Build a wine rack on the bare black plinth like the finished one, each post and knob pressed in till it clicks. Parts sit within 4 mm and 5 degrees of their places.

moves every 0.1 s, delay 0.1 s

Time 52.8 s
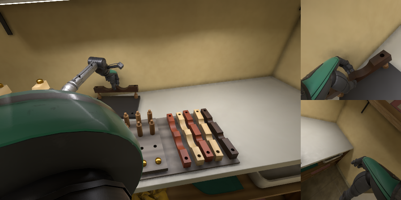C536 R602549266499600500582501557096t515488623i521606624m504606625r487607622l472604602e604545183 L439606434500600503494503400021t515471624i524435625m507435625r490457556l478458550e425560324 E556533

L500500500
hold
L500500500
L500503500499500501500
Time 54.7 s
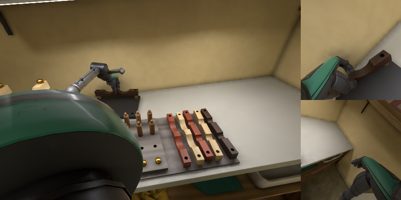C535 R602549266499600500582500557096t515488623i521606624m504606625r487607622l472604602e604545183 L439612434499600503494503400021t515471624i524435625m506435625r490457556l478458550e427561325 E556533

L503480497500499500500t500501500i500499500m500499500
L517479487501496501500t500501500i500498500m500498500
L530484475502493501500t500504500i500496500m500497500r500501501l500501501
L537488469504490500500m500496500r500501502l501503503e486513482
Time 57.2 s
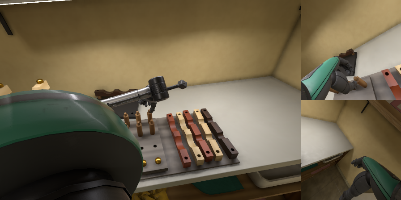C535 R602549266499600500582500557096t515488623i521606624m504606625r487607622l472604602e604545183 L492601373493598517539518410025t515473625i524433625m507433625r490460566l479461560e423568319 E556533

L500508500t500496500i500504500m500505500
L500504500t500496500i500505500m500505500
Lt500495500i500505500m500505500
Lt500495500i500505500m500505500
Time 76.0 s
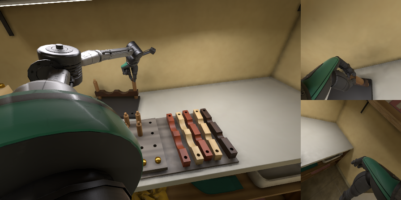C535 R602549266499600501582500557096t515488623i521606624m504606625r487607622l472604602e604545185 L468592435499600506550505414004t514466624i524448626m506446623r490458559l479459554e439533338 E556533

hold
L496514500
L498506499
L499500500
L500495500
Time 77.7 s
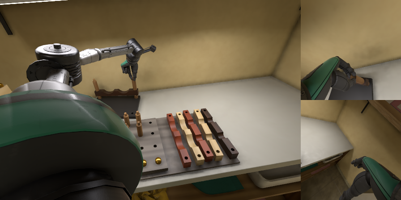C536 R602548266499600500582500557096t515488623i521606624m504606625r487607622l472604602e604545183 L468591433498600503551504414004t515465624i524448625m506446625r490458559l479459554e439533336 E556533

L500491499t500501500i500499500m500499500
L500478499t500501500i500498500m500499500
L503465496500503500500t500502500i500497500m500498500
L506461491500506500500t500505500i500491500m500493500r500500502l500500502
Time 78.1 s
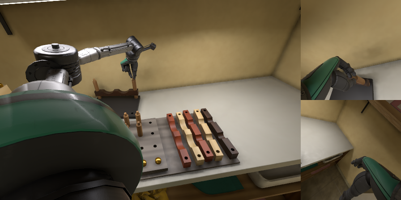C536 R602548266499600500582501557096t515488623i521606624m504606625r487607622l472604602e604545183 L468587433498600503550504414005t515466625i524447625m506445625r490458559l479459554e438533335 E556533

L512472483500511500500t500510500i500486500m500488500r500501504l500501504
L516487477500516500500t500508500r500501505
L517498478500518500500t500504500r500501504l500501503
L515504482500518500500
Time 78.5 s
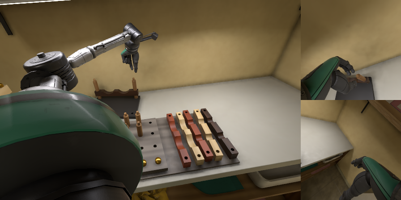C535 R602548266499600500582501557096t515488623i521606624m504606625r487607622l472604602e604545183 L473575426499600504536504407025t515474625i524434625m506434625r490459563l479460557e432539333 E556533

L514508483500518501500r500500502e489521491
L513510484500519500500l500500501e490519491
L513511483499519500500
L513510483499518500500
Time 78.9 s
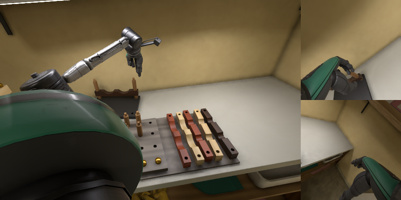C535 R602549266499600500582501557096t515488623i521606624m504606625r487607622l472604602e604545183 L481579418500600504505504400028t515475625i524432626m506432625r490460566l478461559e426551328 E556533

L514510482500518500500
L514510481500518500500
L514510481500518500500
L514511480499518500500
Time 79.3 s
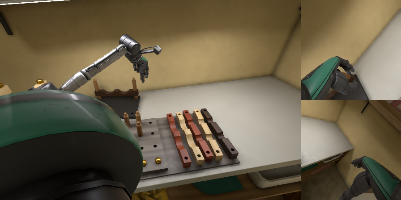C536 R602549266499600500582501557096t515488623i521606624m504606625r487607622l472604602e604545183 L487583410500600504477504403028t515475625i524432626m506432625r490460566l478461559e424558324 E556533

L514511478499518500500
L515510477500519499500e494510491
L515510476500519499500
L515510474499518500500
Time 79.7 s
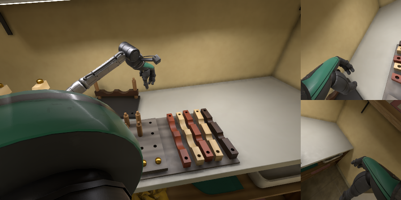C536 R602548266499600500582501557096t515488623i521606624m504606625r487607622l472604602e604545183 L493587401501600504454504411028t515475625i524432626m506432625r490460566l478461559e422562321 E556533

L515510473499518500500
L515511472500518500500
L515511471500518500500
L516510471499519500500
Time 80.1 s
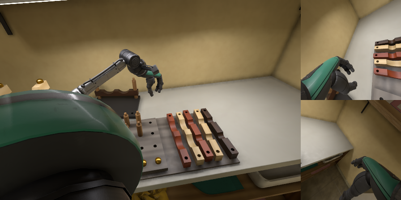C536 R602548266499600500582501557096t515488623i521606624m504606625r487607622l472604602e604545183 L500592389502600503431504427028t515475625i524432626m506432625r490460566l478461559e420566317 E556533

L516510470499519500500
L516510469500518500500e497502495
L517511466500518500500
L518512464499518500500
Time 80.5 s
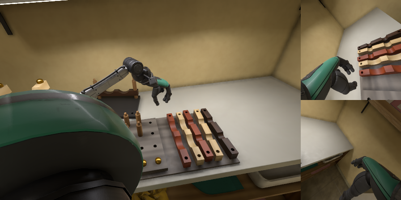C536 R602548266499600500582501557096t515488623i521606624m504606625r487607622l472604602e604545183 L507597376503600502414504450028t515475625i524432626m506432625r490460566l478461559e419568315 E556533

L520514461499518500500
L521515460499518500500
L519522465499515500500
L515527473500511499500
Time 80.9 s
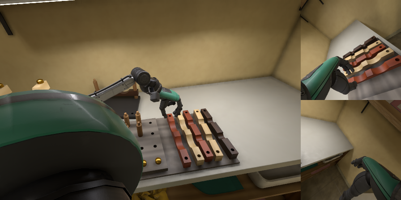C535 R602549266499600500582501557096t515488623i521606624m504606625r487607622l472604602e604545183 L517604357503600501402503478028t515475625i524432626m506432625r490460566l478461559e419570314 E556533

L508526485500506499500e499501499
L503520494
L500511499
hold
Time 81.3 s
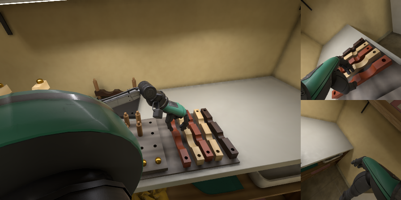C536 R602548266499600500582501557096t515488623i521606624m504606625r487607622l472604602e604545183 L520613352503600501401503486028t515475625i524432626m506432625r490460566l478461559e419570314 E556533

hold
hold
hold
L501507501i500499500m501499500
L501514501499501499500
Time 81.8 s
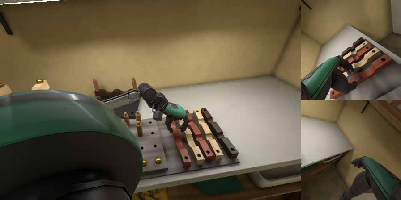C536 R602548266499600500582500557096t515488623i521606624m504606625r487607622l472604602e604545183 L520614352504600501401504485028t515475625i524432626m506432625r490460566l478461559e419570314 E556533

L501515500
L500512500
L500507500
hold
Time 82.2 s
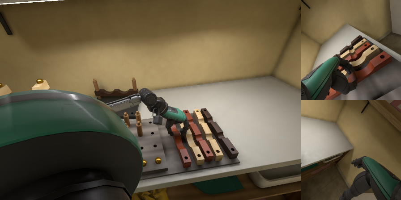C536 R602548266499600500582501557096t515488623i521606624m504606625r487607622l472604602e604545183 L521620352504600500401504486029t515475625i524431626m507432625r490460566l478461559e419571313 E556533

hold
Lm499499500
Lt500496500i500504500m499502500
Lt500494500i500506500m500505500
Lt500494500i500506500
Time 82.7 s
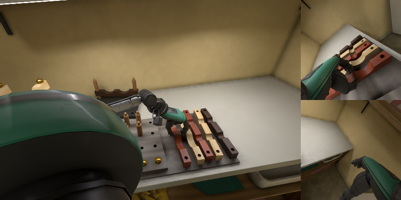C536 R602548266499600500582500557096t515488623i521606624m504606625r487607622l472604602e604545183 L521620352505600500401505486028t515474625i524432626m506431625r490460566l478461559e419571313 E556533

Lt500500499i500501500m500505500
L499502500500500501500t501495499i499504499m500501500
Lt501487496i499506498m500503498r500500498l501500498
Lt502480494i499509497m500506497r500500497
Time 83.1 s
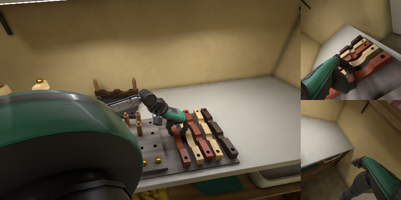C535 R602548266499600500582500557096t515488623i521606624m504606625r487607622l472604602e604545183 L521620352505600500401505486023t515473625i524435626m506435625r490460566l478461559e419571313 E556533

Lt502480494i499510497m499507497l501500497
L500501499r500500497
Lt502482495i498510497r500500497l500500498
L500501500l500500498
